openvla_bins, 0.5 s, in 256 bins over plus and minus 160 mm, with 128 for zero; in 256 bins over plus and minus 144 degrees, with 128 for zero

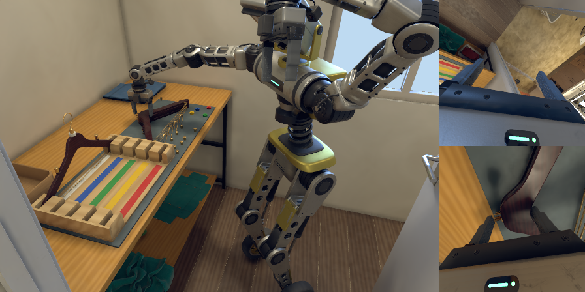R -381 -166 1550, 0 83 56, 95 17 -25, 78. L 120 -145 639, -4 98 19, 24 19 -95, 110. Base. Camera 1166, 0 -83 -56

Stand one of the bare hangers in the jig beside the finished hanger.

126 106 112 128 128 128 158 128 128 128 128 128 128 255 128 128 128
